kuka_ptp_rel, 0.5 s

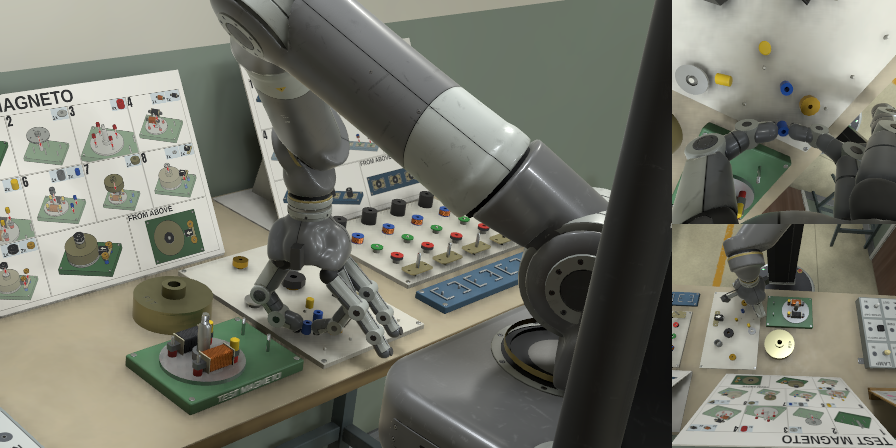R joints -30 57 -54 112 43 56 78, 524 -121 13, -8 -5 -100, -86 -50 9, 11, tips 0 -19 158, 30 116 164, 0 15 160, -30 115 164. Torso joints 789. Camera -412 871 778, 62 -68 -40, -70 -71 11

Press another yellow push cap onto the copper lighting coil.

PTP_REL {A1 0.77, A2 0.39, A3 0.85, A4 -0.08, A5 1.08, A6 -0.52, A7 -0.65}
GRIP(8.3)
